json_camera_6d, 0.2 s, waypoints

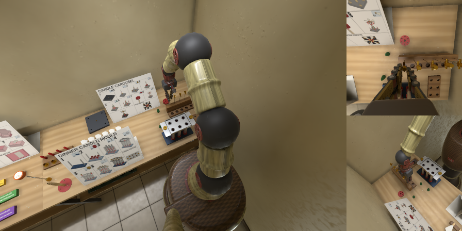R -27 -136 1054, -1 49 87, 90 -37 21, 12. Base. Camera 1846, 0 -50 -87
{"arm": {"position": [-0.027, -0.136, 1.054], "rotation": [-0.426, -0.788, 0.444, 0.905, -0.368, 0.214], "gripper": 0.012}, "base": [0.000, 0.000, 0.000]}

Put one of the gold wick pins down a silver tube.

{"arm": {"position": [-0.027, -0.145, 1.039], "rotation": [-0.426, -0.788, 0.445, 0.905, -0.368, 0.214], "gripper": 0.007}, "base": [0.000, 0.000, 0.000]}
